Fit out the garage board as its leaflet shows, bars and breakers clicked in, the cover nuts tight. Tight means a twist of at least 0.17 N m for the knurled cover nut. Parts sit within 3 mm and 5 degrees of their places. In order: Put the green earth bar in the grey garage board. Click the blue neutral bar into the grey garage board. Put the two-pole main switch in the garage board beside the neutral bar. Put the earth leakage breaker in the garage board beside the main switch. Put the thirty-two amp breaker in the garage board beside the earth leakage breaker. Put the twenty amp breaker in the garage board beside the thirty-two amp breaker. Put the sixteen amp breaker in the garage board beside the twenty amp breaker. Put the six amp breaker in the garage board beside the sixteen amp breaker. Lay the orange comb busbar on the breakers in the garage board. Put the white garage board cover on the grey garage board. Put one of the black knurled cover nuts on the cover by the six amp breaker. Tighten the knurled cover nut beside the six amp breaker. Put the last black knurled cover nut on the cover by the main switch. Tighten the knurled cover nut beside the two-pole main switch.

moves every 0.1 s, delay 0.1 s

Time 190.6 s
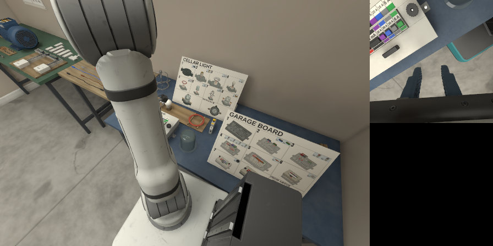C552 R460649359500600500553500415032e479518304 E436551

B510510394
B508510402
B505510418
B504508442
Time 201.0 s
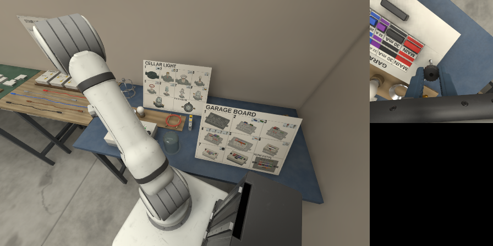C552 R401661379500600500411500455023e445538329 E436551

R500511501
R500515501
R500517501
R500515500500500499500
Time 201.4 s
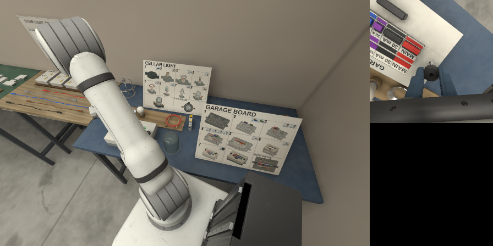C552 R401666380500600500411500455023e443540331 E436551

R500512500
R500509500
R501507500
hold
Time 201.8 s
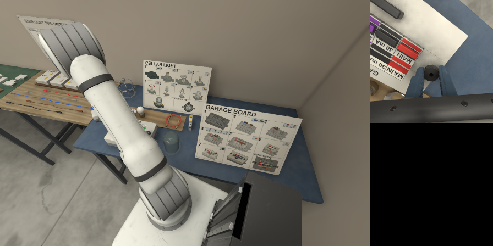C552 R401672380501600500411501455024e441543334 E436551

R501502500
hold
hold
R500500500
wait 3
R501501500500525500505
R501502500500549500500
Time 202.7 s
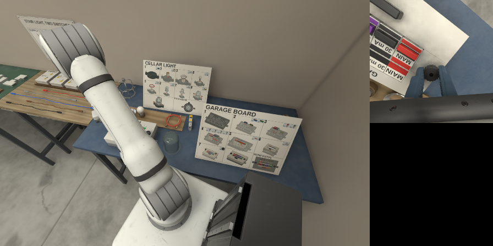C552 R401672380501600500409501460023e441544334 E436551

R501502500500558500500
R501501500500559500500
R501501500500560500500
R501501500500560500500
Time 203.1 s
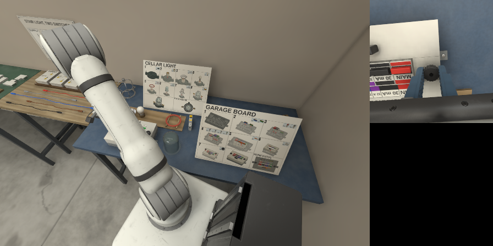C552 R401672380501600500410501543024e441543334 E436551

R501501500500560500500
R501501500500560500500
R501501499500559500500
R501501499500559500500
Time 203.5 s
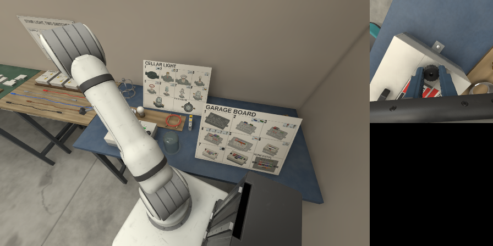C552 R402672380500600500478501598024e441543334 E436551

R501501499500560499500
R501501499500560499500
R501501499500559500500
R501501499500559500500
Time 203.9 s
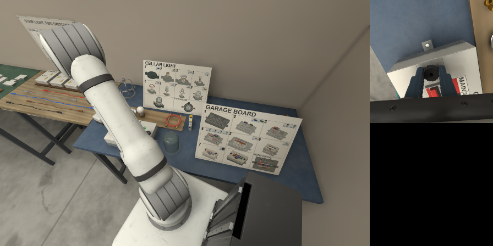C552 R402672380500600500553500585024e441543334 E436551

R501501499500559499500
R501501499500559499500
R501501499500559500500
R501501500500560500500
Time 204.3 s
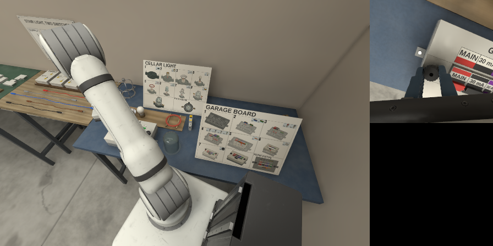C552 R401672379500600500600500501024e441543333 E436551

R501501500500560499500
R501501500500559499500
R501501500500559500500
R501501500500559500500
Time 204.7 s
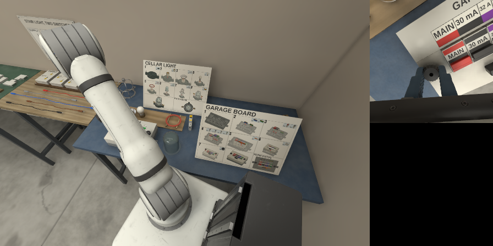C552 R401672380500600500563500422024e441543334 E436551

R501501500500559500500
R501501500500559500500
R501501500500560500500
R501501500500556500510
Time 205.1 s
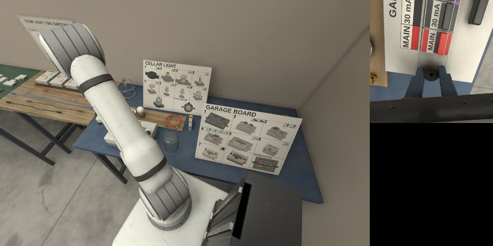C552 R401672380500600500479500402024e441543334 E436551

R501501500500534500508
R501501500500512500500
hold
R500500500500496500500
